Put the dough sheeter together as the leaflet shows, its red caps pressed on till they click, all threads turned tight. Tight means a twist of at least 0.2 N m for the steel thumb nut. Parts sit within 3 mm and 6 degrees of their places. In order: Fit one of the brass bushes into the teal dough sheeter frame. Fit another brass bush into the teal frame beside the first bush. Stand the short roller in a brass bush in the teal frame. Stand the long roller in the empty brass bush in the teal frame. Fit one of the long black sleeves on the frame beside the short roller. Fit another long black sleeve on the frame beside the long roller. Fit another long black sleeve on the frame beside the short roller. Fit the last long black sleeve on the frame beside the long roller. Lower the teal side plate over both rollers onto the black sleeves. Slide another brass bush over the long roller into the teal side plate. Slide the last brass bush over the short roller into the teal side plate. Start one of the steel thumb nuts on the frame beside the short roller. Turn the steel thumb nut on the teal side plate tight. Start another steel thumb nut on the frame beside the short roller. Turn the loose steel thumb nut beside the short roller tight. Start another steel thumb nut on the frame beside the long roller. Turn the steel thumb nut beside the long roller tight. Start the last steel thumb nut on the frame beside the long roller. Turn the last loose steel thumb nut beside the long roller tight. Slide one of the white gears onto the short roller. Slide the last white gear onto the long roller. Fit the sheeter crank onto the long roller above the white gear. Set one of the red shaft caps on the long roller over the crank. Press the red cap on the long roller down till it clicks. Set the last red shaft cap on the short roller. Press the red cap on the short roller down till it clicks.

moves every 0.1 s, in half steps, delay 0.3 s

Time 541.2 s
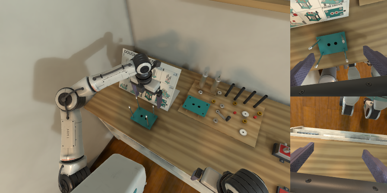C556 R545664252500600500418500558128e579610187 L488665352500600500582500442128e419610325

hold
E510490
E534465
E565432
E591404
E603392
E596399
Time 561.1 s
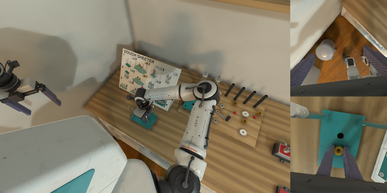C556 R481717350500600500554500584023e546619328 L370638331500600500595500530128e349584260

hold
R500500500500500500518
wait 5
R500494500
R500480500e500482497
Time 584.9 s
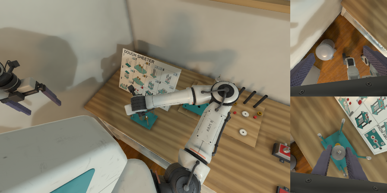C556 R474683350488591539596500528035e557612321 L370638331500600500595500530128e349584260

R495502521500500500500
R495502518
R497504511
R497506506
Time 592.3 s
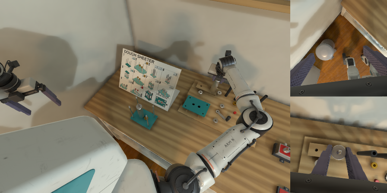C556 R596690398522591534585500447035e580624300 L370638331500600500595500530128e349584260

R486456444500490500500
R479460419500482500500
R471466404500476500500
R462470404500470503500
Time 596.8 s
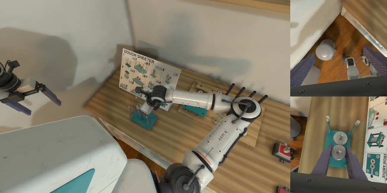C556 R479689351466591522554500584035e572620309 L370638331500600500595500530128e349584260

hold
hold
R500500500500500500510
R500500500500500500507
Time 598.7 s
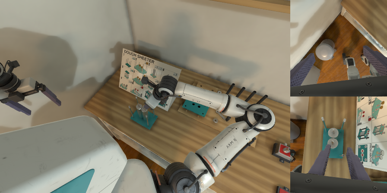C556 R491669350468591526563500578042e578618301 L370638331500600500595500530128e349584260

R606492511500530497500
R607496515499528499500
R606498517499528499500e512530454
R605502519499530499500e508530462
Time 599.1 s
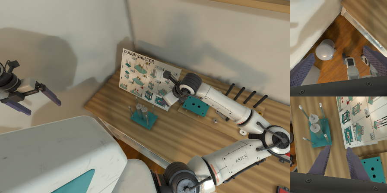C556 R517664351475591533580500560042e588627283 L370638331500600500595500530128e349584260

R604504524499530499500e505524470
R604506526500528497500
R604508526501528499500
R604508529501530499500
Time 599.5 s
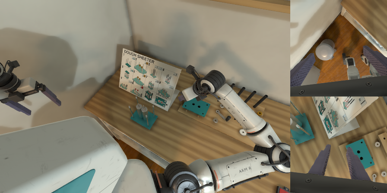C556 R538664355481591536590501544042e590632275 L370638331500600500595500530128e349584260

R602510533500530497500
R599512536499528499500e500500503
R598514537501528499500e498500510
R598516540501530499500e498496513
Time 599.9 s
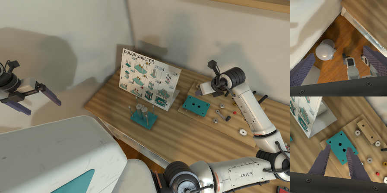C556 R561666361490591540597501523042e591635270 L370638331500600500595500530128e349584260

R596516542501530499500
R593518544500528497500
R593520547500528497500
R590524550501528499500
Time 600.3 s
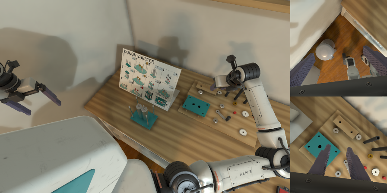C556 R583669370499591540600501500042e591634272 L370638331500600500595500530128e349584260

R589526554501526499500
R577526551501522499500
R559528543501514499500
R538526533503506497500
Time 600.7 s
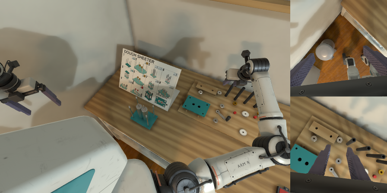C556 R606675381508592539597501477042e588628282 L370638331500600500595500530128e349584260

R518524519
R505516509501502499500
hold
R499502501
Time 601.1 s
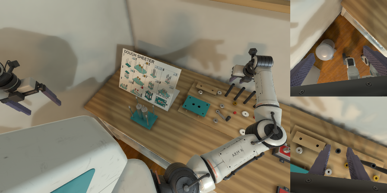C556 R616680388512592539596500471042e585625290 L370638331500600500595500530128e349584260

hold
hold
R500518500500498500490
R499536501
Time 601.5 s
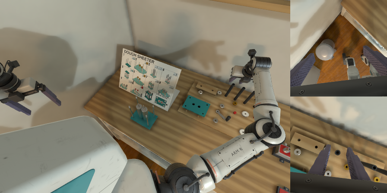C556 R616682389512591539595500470042e585625291 L370638331500600500595500530128e349584260

R499546501
R499546501
R500538500500500500500
R500528500
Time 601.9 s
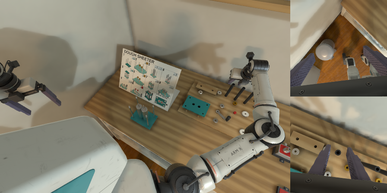C556 R616689389512591539596500470032e585626291 L370638331500600500595500530128e349584260

R500518500
R500512500
hold
hold
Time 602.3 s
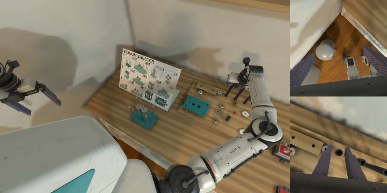C556 R616695389512591539596500470032e585627291 L370638331500600500595500530128e349584260

hold
R500500500500500500468
hold
hold
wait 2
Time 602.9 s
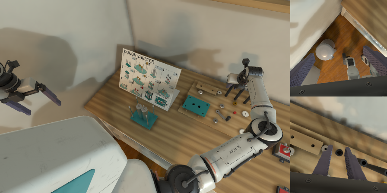C556 R616696389512591539596500470031e585627291 L370638331500600500595500530128e349584260

hold
R500492500
R500480500
R497462500
R493444498
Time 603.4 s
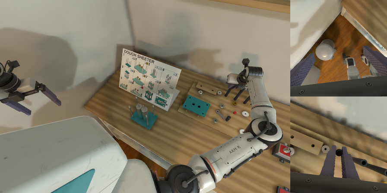C556 R616696389512591539596500470014e585627291 L370638331500600500595500530128e349584260

R473434495500496500500
R448428491500492500500
R425432487500488500500
R411442487499484501500
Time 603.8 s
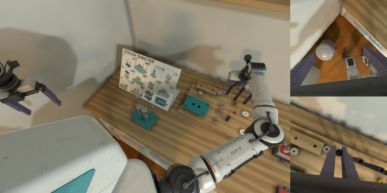C556 R615688389512591539596500471014e585626290 L370638331500600500595500530128e349584260

R406452487499484501500
R401458485499484501500
R399462485499482501500
R397466484499482501500
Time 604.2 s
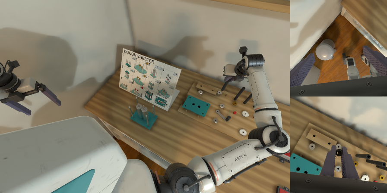C556 R600673386509591540598500479014e587626286 L370638331500600500595500530128e349584260

R394468483499482501500
R394472483499482501500
R396474485499482501500
R397476484499482501500
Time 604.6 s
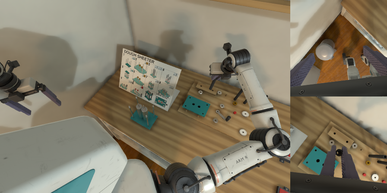C556 R578664383504591541600499492014e588626285 L370638331500600500595500530128e349584260

R394476483499484501500e489478521 Le499500499
R394478483500484500500
R390476482501482501500
R393482482499482501500
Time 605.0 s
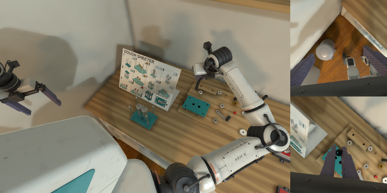C556 R555658379498591540600499505014e586624289 L370638331500600500595500530128e349584260

R394482483499482501500
R394484483501482501500
R394486483501482501500e469470537
R395486481499484501500e463464540
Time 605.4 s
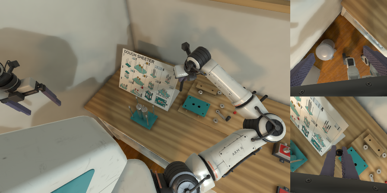C556 R531653375493591540598499518014e582618295 L370638331500600500595500530128e349584260

R395486481499484501500e459466541
R393490482501482501500e452468542
R394494483500482500500e448466541
R394496483499484501500
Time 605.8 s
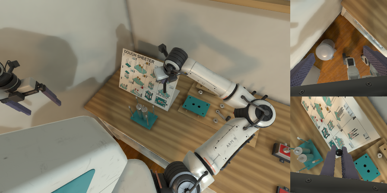C556 R507650371488591539595499531014e574611305 L370638331500600500595500530128e349584260

R404500485500488503500
R421506486501492501500
R447512490
R472518496
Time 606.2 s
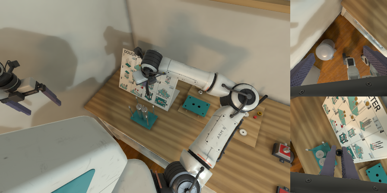C556 R484648367483592536590499543014e562604314 L370638331500600500595500530128e349584260

R492516500
R500508500
R500502500
hold
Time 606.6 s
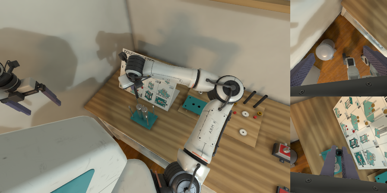C556 R470651365482591536589499546014e554602319 L370638331500600500595500530128e349584260

R500500500
R498500504
R494502511
R491506517499500501500
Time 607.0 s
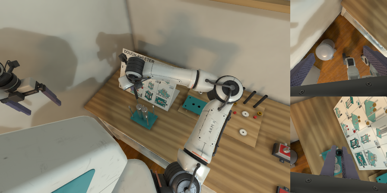C556 R470652365482591536589500546014e554602319 L370638331500600500595500530128e349584260

R492508518
R494510514
R496510507
R499510501
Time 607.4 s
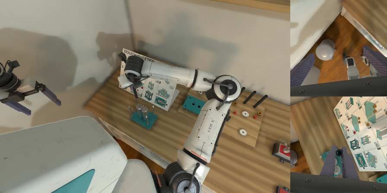C556 R469653367481592536589500546014e553603320 L370638331500600500595500530128e349584260

R500510500
R500514500
R500520500
R500532500
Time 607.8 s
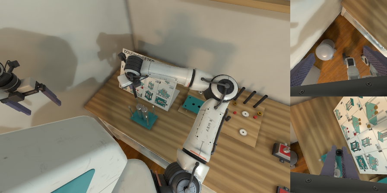C556 R468655369481591536589501546014e552604321 L370638331500600500595500530128e349584260

R500546500
R501562499e506518503
R501594499e505528506
R501612499e501538510
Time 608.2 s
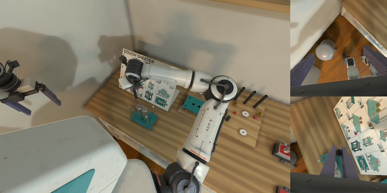C556 R468659369481591536589500546014e553606322 L370638331500600500595500530128e349584260

R500586500e501530507
R500568497
R500564497
R499558499
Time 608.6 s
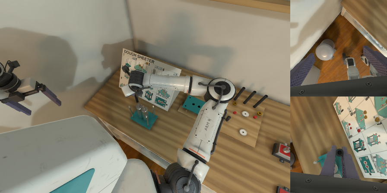C556 R468675369481591536589500546014e553611323 L370639332500600500595500530128e349584260

R500544500
R501528499
R500516497
R499508499
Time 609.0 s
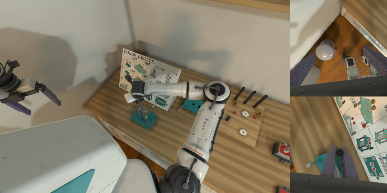C556 R468689369481591536589500546014e553616324 L370638331500600500595500530128e349584260

R499504499
hold
hold
R501500499499500501518
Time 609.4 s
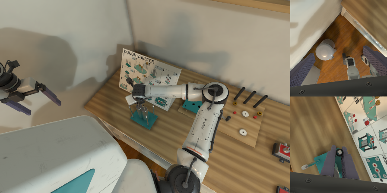C556 R468694369481591536589500546014e552618325 L370638331500600500595500530128e349584260

hold
hold
R499500499
hold
hold
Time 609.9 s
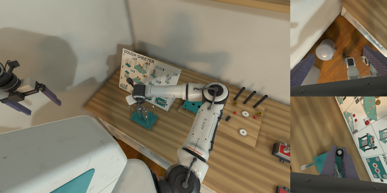C556 R468694369481591536589501546014e553618325 L370638331500600500595500530128e349584260

R500492500
R500480500
R500462500
R500444500
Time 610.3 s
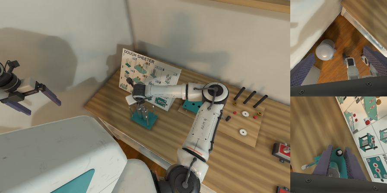C556 R468694369481591536589501546032e553618325 L370638331500600500595500530128e349584260

R508428500e506466489
R523414504499504499500
R542414504499508499500
R565426505500510500500
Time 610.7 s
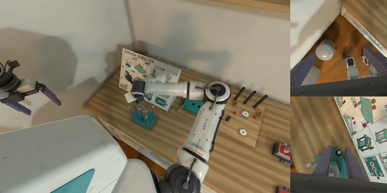C556 R468683369481591536589501546032e554613323 L370638331500600500595500530128e349584260

R585442506500514500500
R595456508500516500500
R600470508500514500500
R603480508499514499500
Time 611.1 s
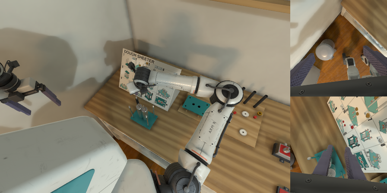C556 R480666370483591537592501540032e563610316 L370638331500600500595500530128e349584260

R604486509500516497500e546514452
R604492509500516497500
R604494509500516500500
R607498510500516500500
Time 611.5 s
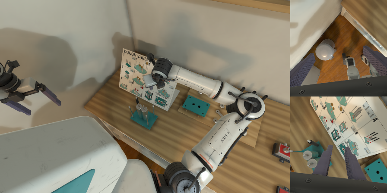C556 R500660371486591538595501531032e572613308 L370638331500600500595500530128e349584260

R607502510500516497500
R606506508500514497500
R604508507500514500500
R604510507500516500500
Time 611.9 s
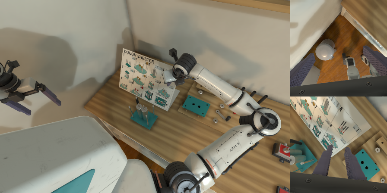C556 R523658373491591540598501519032e581618297 L370638331500600500595500530128e349584260

R604510509500516497500
R604512509500516497500
R604516507501516499500
R604516507501516499500
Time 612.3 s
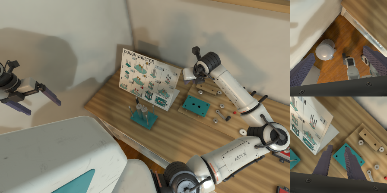C556 R550660375497591540600501506032e587625286 L370638331500600500595500530128e349584260

R603518508500516500500
R603520508500516500500
R603522508500514497500
R603522508500514497500
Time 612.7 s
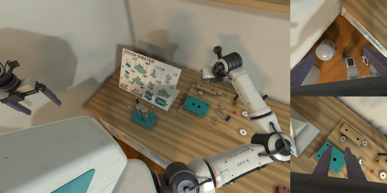C556 R571663377501591541600501496032e589628281 L370638331500600500595500530128e349584260

R603524508501516499500
R603526508501516499500
R602528506501516499500
R597532508501514499500
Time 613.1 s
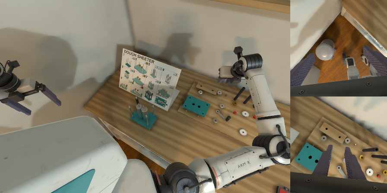C556 R594668378506592540599500485032e589628280 L370638331500600500595500530128e349584260

R587534509500510497500
R572532507500506497500
R548528505501504499500
R523524504
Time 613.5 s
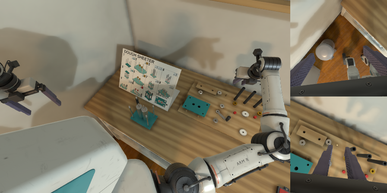C556 R616675380510591539596501473032e588627283 L370638331500600500595500530128e349584260

R507518502
hold
hold
hold
